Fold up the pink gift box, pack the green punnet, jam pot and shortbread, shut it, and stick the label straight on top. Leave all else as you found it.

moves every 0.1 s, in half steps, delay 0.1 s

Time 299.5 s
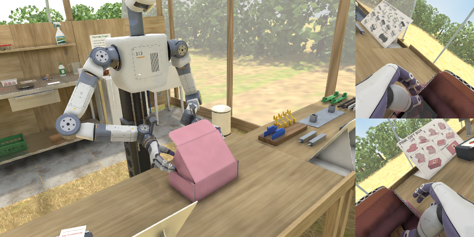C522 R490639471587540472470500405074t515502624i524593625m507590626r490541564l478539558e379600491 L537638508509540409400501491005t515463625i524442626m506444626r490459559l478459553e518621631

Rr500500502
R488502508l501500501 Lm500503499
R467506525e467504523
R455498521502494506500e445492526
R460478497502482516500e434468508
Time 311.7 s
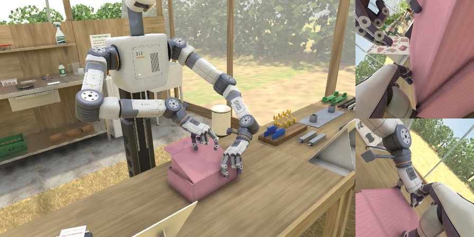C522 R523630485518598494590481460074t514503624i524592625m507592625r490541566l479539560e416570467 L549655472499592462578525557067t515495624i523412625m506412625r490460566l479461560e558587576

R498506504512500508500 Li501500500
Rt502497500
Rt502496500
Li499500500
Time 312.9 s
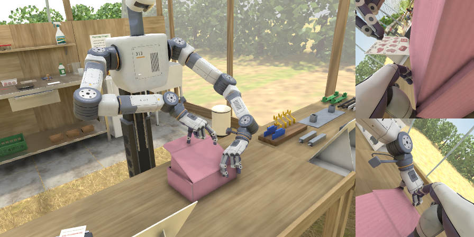C522 R518625491518598493590481460096t517481620i524603625m507606626r490541566l479539560e414569466 L549655472499592461579525557068t515495624i523412625m506412625r490460566l479461560e558588577

R446478578473500481500t499506503e480540515
R450486571478500483500t500507503e487544520 Li501500501
R458498563480500485500t500507503e493546522
R471514545486500488500e495540520
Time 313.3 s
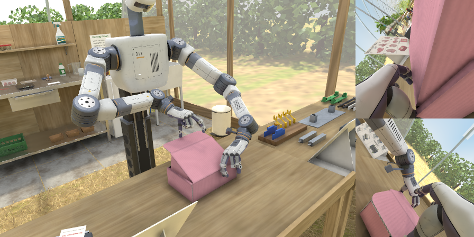C522 R508621505531592477586463465096t516486622i524606624m507607625r490541566l479539560e410576468 L549655472499592461579525557068t515495624i523412626m506412625r490460566l479461560e558588577

R483528524490500492500t499501501e496532518 Li501500500
R494524508494500496500
L500500500
Rt500499500
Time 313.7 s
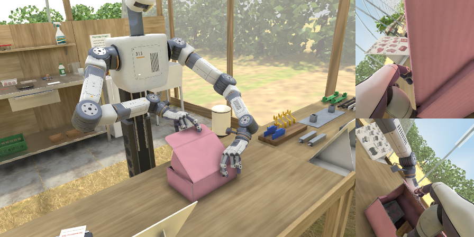C522 R505625510536589471584456468096t515489623i524606624m507607625r490541566l479539560e409583472 L548655472499592461578525557068t515495624i524412626m506412625r490460566l479461560e558588577

R500500502
hold
R500498498504500504500 Li500500499
R500496494514500512500
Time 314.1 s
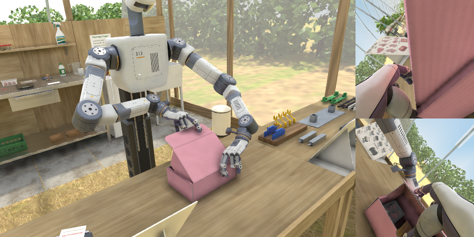C522 R505625510535589471584456468096t515488623i524606624m507607625r490541566l479539560e409583472 L548655472499592461578525557068t515495624i524412626m506412625r490460566l479461560e558588577

R502490492524500517500
R506488490529500519500
R508488490529500521500e509458480
R510488488529500521500e514456482
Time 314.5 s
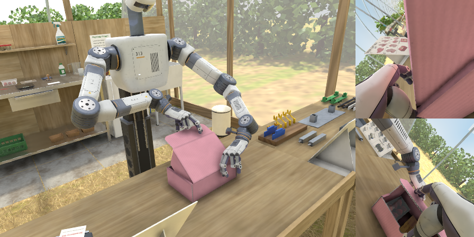C522 R506623509524596486588472462096t515488623i524606624m507607625r490541566l479539560e409579470 L548655472499592461579525557068t515495624i524412625m506412625r490460566l479461560e558588577

R512488488529500521500
R512488486529500521500 Li500500501
R512490484529500521500
R512490482529500521500
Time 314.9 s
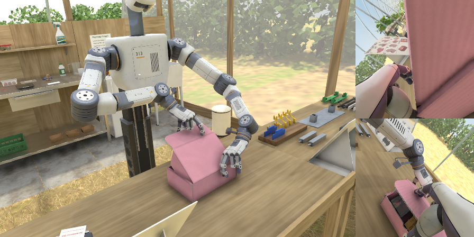C522 R507621507510599505591493459096t515488623i524606624m507607625r490541566l479539560e412570466 L548655472499592461579525557068t515495624i524412625m506412625r490460566l479461560e558588577

R514490482529500521500
R515492482529500521500
R517494480529500521500
R517498480529500521500e526478497
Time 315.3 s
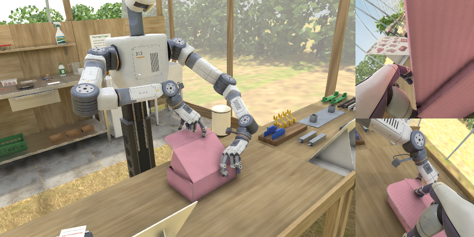C522 R510619504495597525590516459096t515488623i524606624m507607625r490541566l479539560e414565464 L548655472499592461579525557068t515495624i524412626m506412625r490460566l479461560e558588577

R516500484525500519500 Li500500499
R508500490
hold
R498500500500500500500
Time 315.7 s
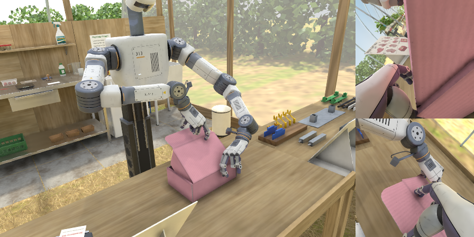C522 R512619501484591538588530463096t515488623i524606624m507607625r490541566l479539560e419562464 L549655472499592461579525557068t515495624i524412625m506412625r490460566l479461560e558587577

hold
hold
R502504498498500498500 Li500500501
R504510496492500494500
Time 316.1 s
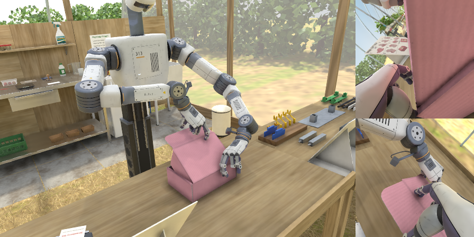C522 R512619501485591538588530463096t515488623i524606624m507607625r490541566l479539560e419562464 L548655472499592461579525557068t515495624i524412625m506412625r490460566l479461560e558587577

R502514498484500486500
R496514504475500481500
R494516508469500477500
R492518508467500477500
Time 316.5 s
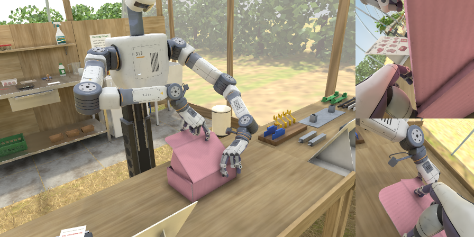C522 R512621501494596526590516460096t516487623i524606624m507607625r490541566l479539560e417563464 L548655472499592461579525557068t515495624i524412626m506412625r490460566l479461560e558587577

R494520506467500477500
R496522504467500475500 Li500500499
R500524502467500475500t498503501e486540512
R502526498467500475500e486544516
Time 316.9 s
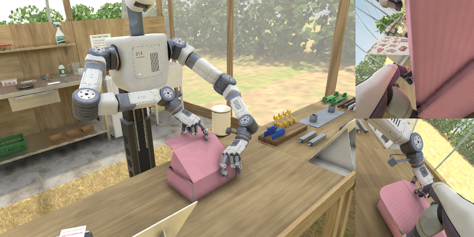C522 R512625502511599504591492459096t517485622i524606624m507607625r490541566l479539560e413569466 L548655472499592461579525557067t515495624i523413625m506412625r490460566l479461560e558587577

R506530492467500475500t497506502e488544518 Li501499500
R508534488469500477500t497507502
R508526488478500485500t497508503 Li501498500
Rt497509503
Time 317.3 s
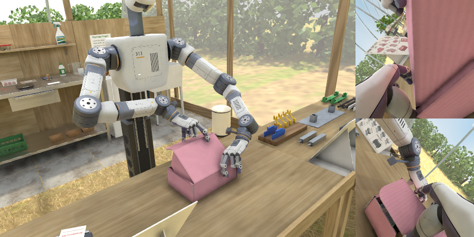C522 R513630500526595483588469463096t516484622i524606624m507607625r490541566l479539560e411578469 L549655472499592461578525557067t515495624i523413625m506412625r490460566l479461560e558588577

R504506494t497510503
Li502498500
Rt497511503
Rt497511503i500498501
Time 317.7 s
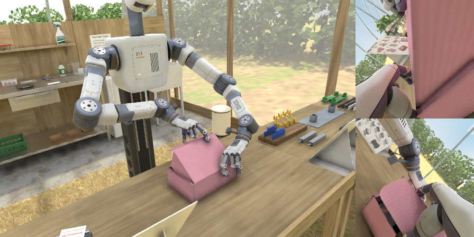C522 R513631500528594481587467464096t515485622i524607624m507607625r490541566l479539560e410580470 L549655472499592461578525557068t515495624i523412625m506412625r490460566l479461560e558588577

R502504494496504498500t497511503
R500508492484514496500
R498512490474522495500i500496502 Li502498500
R500514486472526493500
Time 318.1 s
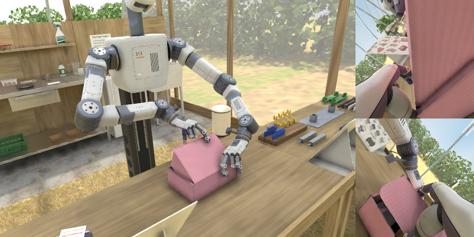C522 R513632499529592473584462461096t514489623i524608624m507607625r490541566l479539560e411582472 L549655472499592462578525557068t515495624i523412625m506412625r490460566l479461560e558588577

R504512482472528493500t499507502
R505512480470528493500i500498501e539534529 Li502499500
R507508480470524491500t500506502e537528527
R508506482468518485500e529524525
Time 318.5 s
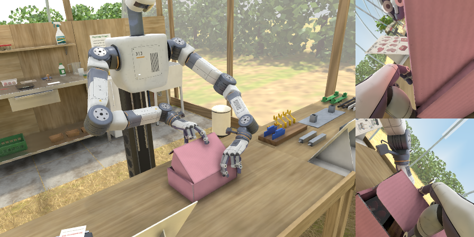C522 R513633496527583451574450455096t514491624i524604625m507607625r490541566l479539560e417590477 L549655472499592462578525557068t515495624i524412625m506412625r490460566l479461560e558587577

R506504484465514481500t500504501i500501500e523524523
R506504488465508477500t501503501
R508502488467504477500t501502501i500501500
R508504488467502477500t501502501
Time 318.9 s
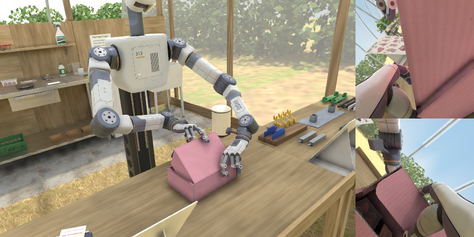C522 R515633493533566432562431463096t514491624i524604625m507607625r490541566l479539560e421595482 L549655472499592461578525557068t515495624i524412625m506412625r490460566l479461560e558587577

R506504490471502479500t501501500i500502499
R504504494482500488500 Li502500500
Rt501501500i500501500
Rt501501500
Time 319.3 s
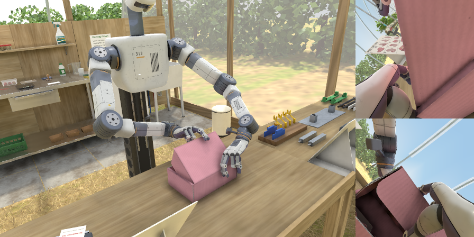C522 R516633491539550423553419474096t514489623i524606624m507607625r490541566l479539560e423598485 L549655472499592461578525557068t515495624i524412625m506412625r490460566l479461560e558587577

hold
R500500496500502500500t502501500 Li501499500
R498500496508502506500e502490492
R496498498520502515500t502501500
R496496502529500521500t501499500
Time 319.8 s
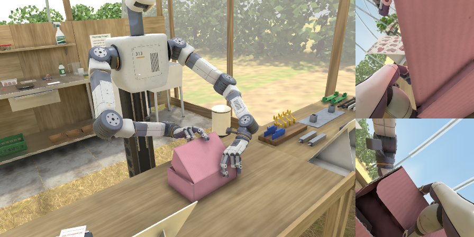C522 R516633491538552424554420473096t515488622i524606624m507607625r490541566l479539560e423598485 L549655472499592461578525557068t515495624i524412626m506412625r490460566l479461560e558587577

R494498504531498523500t500497499
R492498506531496521500t500496499
R492500508533496519500e488482482
R492502510532496517500t500499499e488482482
